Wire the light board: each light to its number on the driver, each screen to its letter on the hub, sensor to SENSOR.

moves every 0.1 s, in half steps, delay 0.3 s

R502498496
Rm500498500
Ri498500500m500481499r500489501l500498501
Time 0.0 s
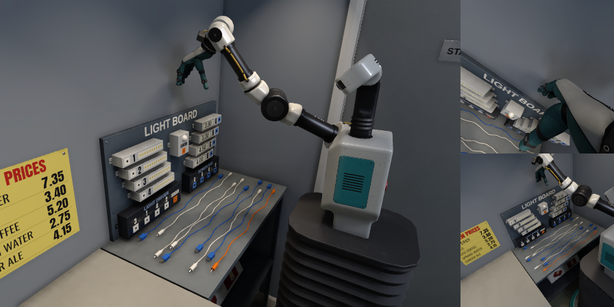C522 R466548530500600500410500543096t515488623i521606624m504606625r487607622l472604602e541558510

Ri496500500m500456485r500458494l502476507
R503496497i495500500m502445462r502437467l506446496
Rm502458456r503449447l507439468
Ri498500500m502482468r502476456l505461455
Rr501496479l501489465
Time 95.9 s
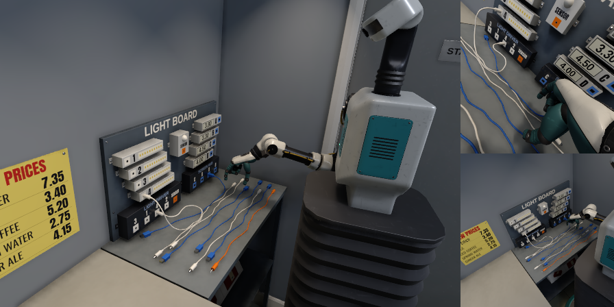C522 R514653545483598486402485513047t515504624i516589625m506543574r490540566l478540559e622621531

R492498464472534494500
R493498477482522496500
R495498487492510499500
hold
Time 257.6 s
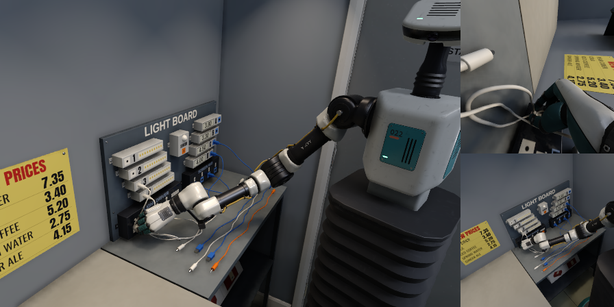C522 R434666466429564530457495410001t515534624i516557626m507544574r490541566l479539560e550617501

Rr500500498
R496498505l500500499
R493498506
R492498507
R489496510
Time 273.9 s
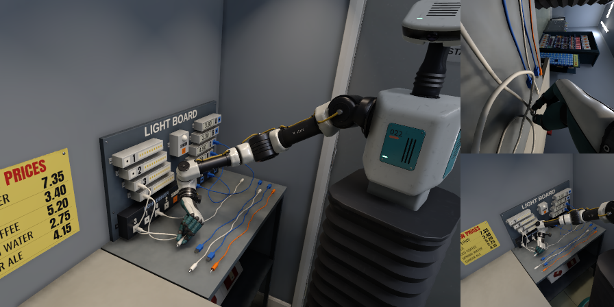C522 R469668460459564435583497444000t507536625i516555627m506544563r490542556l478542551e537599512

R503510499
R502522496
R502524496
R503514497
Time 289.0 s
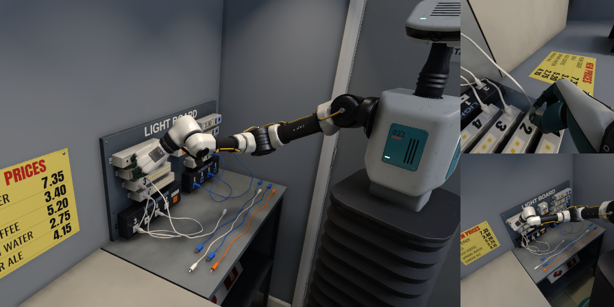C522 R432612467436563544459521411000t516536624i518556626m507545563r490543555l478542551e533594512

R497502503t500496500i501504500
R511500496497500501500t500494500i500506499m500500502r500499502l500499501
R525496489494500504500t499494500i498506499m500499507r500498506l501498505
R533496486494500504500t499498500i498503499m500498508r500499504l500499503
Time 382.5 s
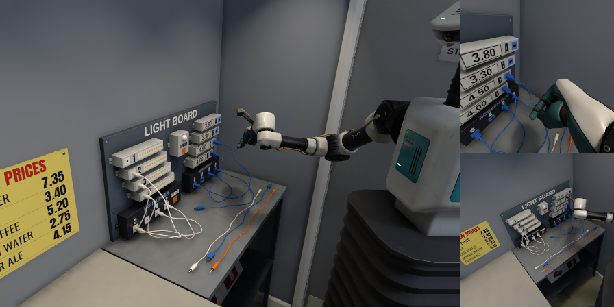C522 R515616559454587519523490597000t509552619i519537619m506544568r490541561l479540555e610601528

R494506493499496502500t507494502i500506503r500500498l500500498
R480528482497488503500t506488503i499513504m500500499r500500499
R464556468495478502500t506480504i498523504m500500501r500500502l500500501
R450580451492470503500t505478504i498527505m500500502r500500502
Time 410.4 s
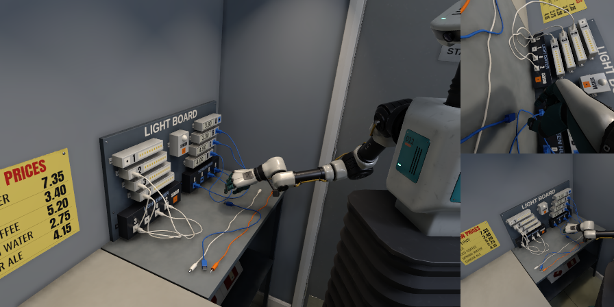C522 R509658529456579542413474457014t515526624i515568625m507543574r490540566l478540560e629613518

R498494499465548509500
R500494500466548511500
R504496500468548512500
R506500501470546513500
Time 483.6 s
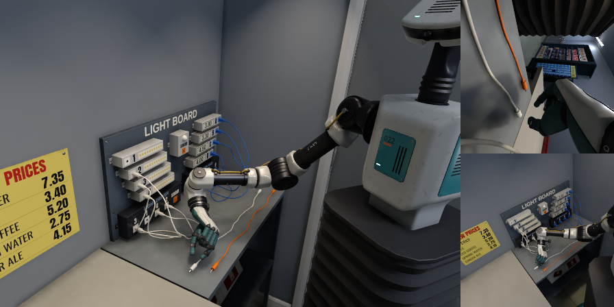C522 R485664439468564430589496455011t515528625i516566626m506543574r490540566l479539560e554616493

R493534490502498501500
R498528495
R501522498
R503510499
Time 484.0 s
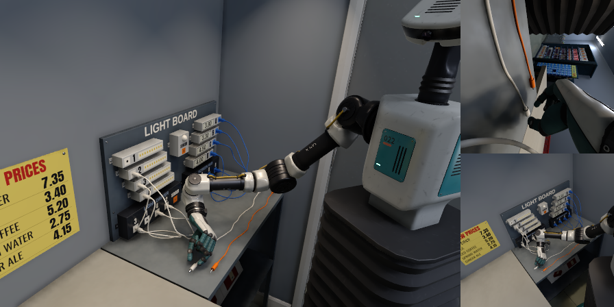C522 R483670438468564430589496455011t515528625i516566626m506543574r490540566l479539560e551616488

R503502499
hold
hold
Rt502505500i500495500
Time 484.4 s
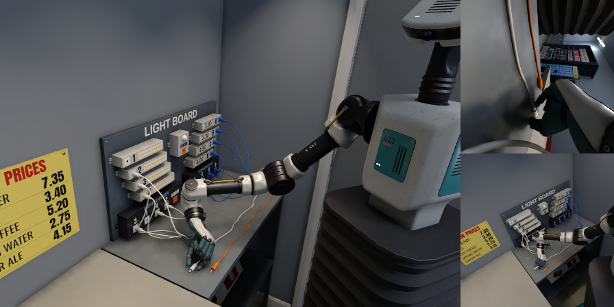C522 R482674437468564430590497456011t513529624i515566625m506543574r490540566l479539560e549616485

hold
Rt501506500i500494500
Rt502506500i501493500
Rt502506500i501493500
Rt501506500i501492500
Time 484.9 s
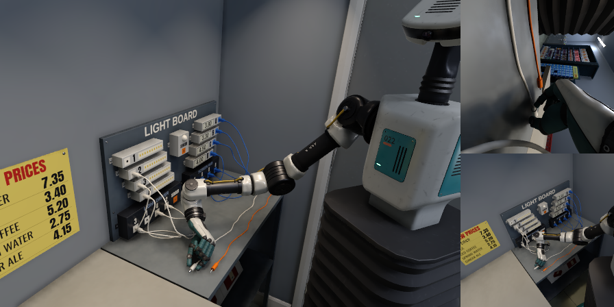C522 R482674437468564430590497456007t513532625i515563626m506543574r490540566l479539560e549616485

Rt501502499i501494498
Rt502512496i502485495m500500498r500501498l500501498
Rt503521491i504476489m501500497r500500497l500500497
Rt504528488i506471486
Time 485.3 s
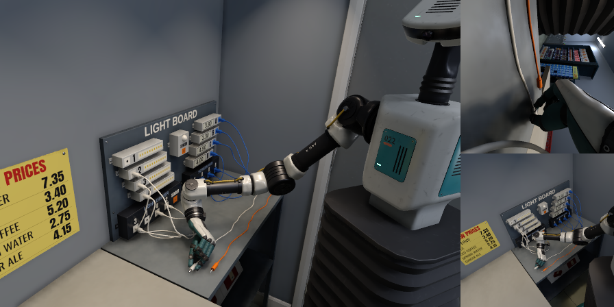C522 R482673437468564430590497456001t514536625i515560627m506544575r490540566l479539560e549616485

Rt504526489m500500497r500500497l501500497
Rt506525489i501471486m500500497r500500497
Rt508526489m500500497r500500497l501501498
Rm500500497r500500497l500500498
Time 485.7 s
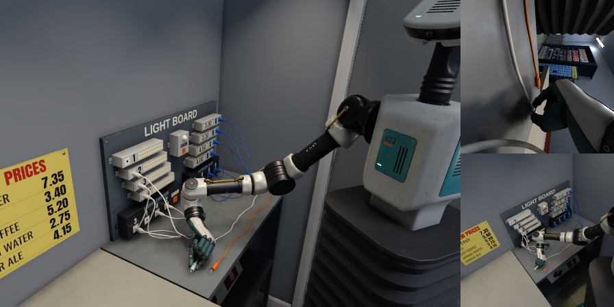C522 R482673437468564430590497456000t511538624i519558626m507544572r490540564l479539557e549616484

hold
R503494499m500500497r500501497l500500498
R503484499
R503470499t507523490i505474488m500500497r500501498l500501498
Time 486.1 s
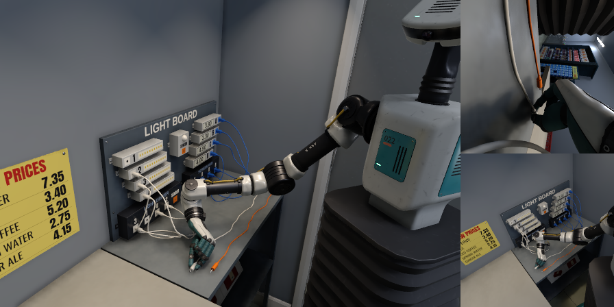C522 R482673437468564430590496456000t511538624i516558626m506544568r490540560l479540554e549616484

R503462499t505515495i503482493m500500497r500501498
R503470499t505513496i503485495
Rm500501498r499501499l500501499
Rt504514496r499501499
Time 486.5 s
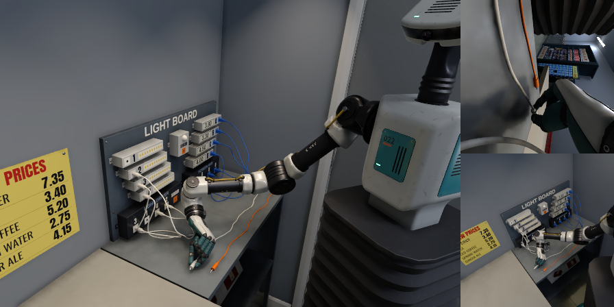C522 R482670437468564431590497456000t511537624i516558626m506544565r490541557l479540552e550616486

Rr499502499l500501499
hold
hold
hold
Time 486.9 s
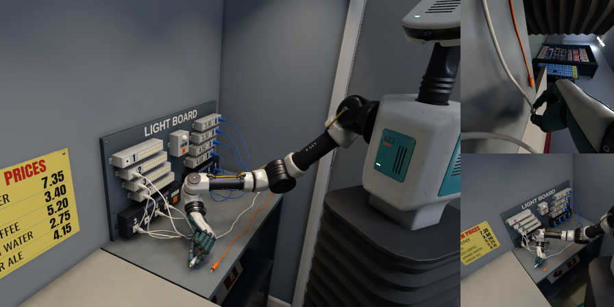C522 R482668437468564431590497456000t512536624i517558626m506545563r490542556l478541551e551616488

R502496501t502514495
hold
hold
hold
R503510499
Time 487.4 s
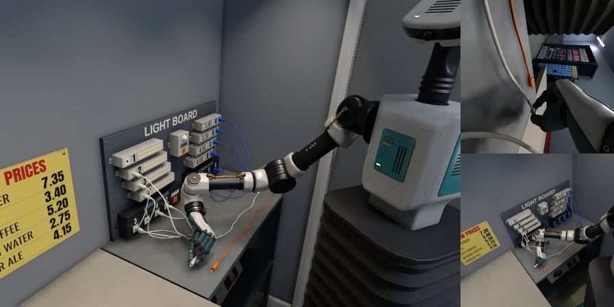C522 R482668437468564431590497456000t511537624i517558626m506545563r490543556l478542551e551616488

R503522497
R503526497
R503518499
R503508499
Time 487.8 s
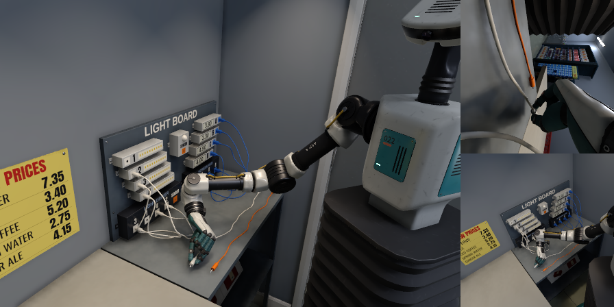C522 R482669438468564430590497456000t511537624i517558626m506545563r490543556l478542551e550616488

hold
R503498499t503515495i501484494
Rt503514496i501486495
hold
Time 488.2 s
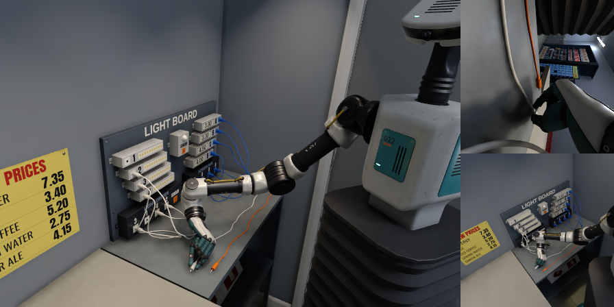C522 R482673437468564430590497456000t511537624i517558626m506545563r490543556l478542551e550616485

Ri502485495
Rt502507498i501492498
Rt500500499i499500500
Rt500498500i500502500
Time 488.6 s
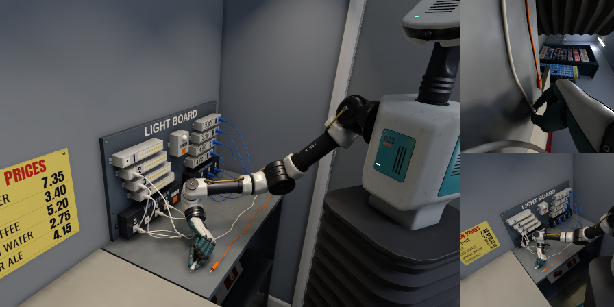C522 R482673437468564430590497456000t510537624i516558626m507545563r490543556l478542551e550616485

Rt500496500i500504500
Rt502492500i500508499m500500502r500499502l500499501
Rt503493500m500497504r501496503l501498505
Rt503496500i499504499m500500505r500499505l500499504
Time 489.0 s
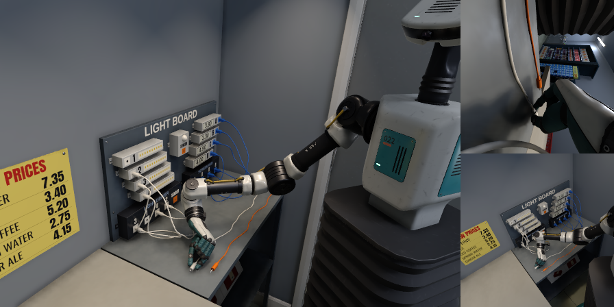C522 R482673437468564431590497456003t510535624i515560627m507545563r490543556l478542551e550616485

Rt503499500i500500499m500498506r500499504l501498504
Ri500499500m500500507r500500506l501499504
Ri500499500l501499504
Rr500500504
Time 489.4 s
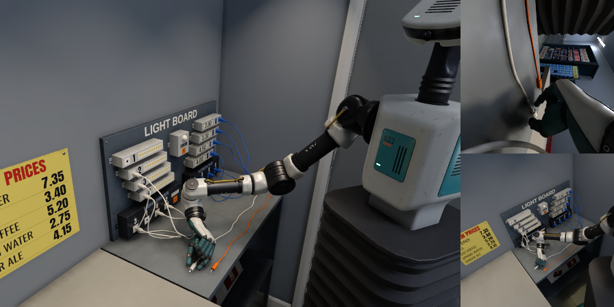C522 R482673437468564431590497456012t513528624i515567626m507544567r490541560l478540555e550616485

Rm500501502
Rl500500501
hold
R498496499498494499500
R496494498497486497500
R496496498
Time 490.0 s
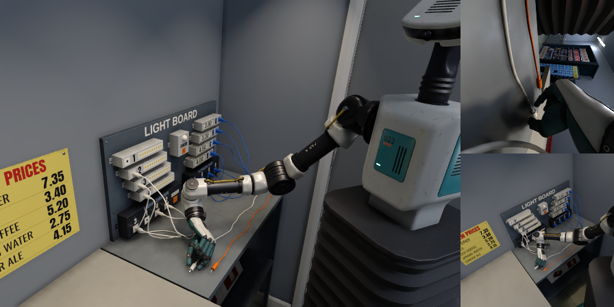C522 R482673437468564431590497456012t514528624i515566625m507544574r490540565l479539559e550616485

R501502498501494498500
R503504499501498498500
R503500499
Rt503500500
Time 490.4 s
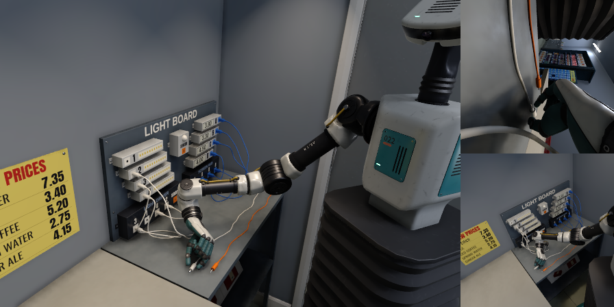C522 R482673437473564428592495461012t515528624i515566625m507544574r490540566l479539560e545614481

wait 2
Rt502504501i500495500
R503500499
Rt502504500i500495500
Rt503506500i501495500
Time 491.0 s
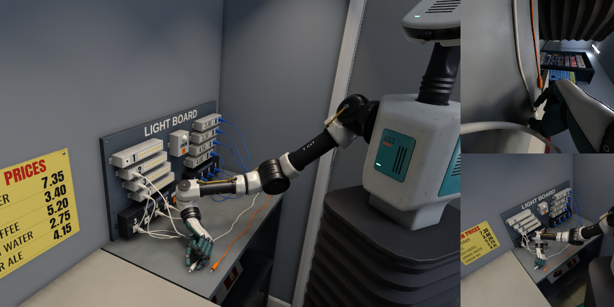C522 R482674437474564427592494462012t513528624i515566625m507544574r490540566l479539560e544613480

R505500498t503507500i501494500
Ri501494500
R504494500t502502500
R503484499t503511496i502489496m500500499r500500499l500500499
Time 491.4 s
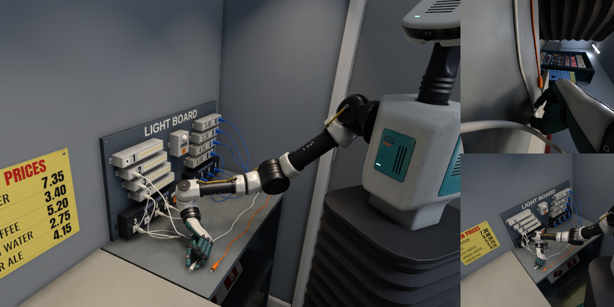C522 R482674437474564427592494462006t513532625i515561626m507544574r490540566l479539560e544613480

R503470499t504521492i504480491m500500497r500500497l501500497
R503462499t502522491
R503470499t501513495i501488495m500500497r500500497l501501497
Rt502512496m500500497r500500497l501501497
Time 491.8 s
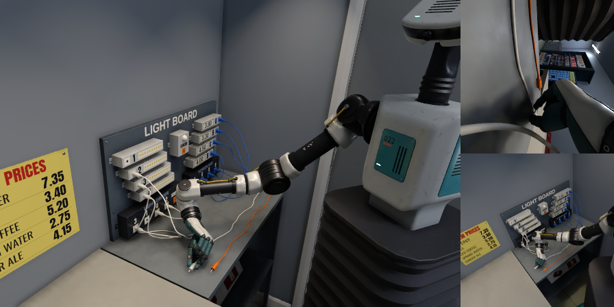C522 R482673437475564428592494462002t514534625i516558626m507544574r490540566l478539559e544614481

Rt506511497m500500497
Rm500500497r500500497l500500498
Rm500500497l500500498
Rt504513496m500500497r500501497l500500498
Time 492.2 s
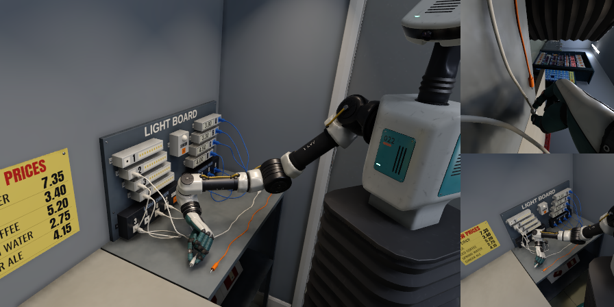C522 R482668437475564428592494462000t511536624i517558626m507544570r490540562l479540556e546614484

hold
Rm500500497l500501499
R496484494504506502500t501514495r499501498l500501499
R488462484508518501500
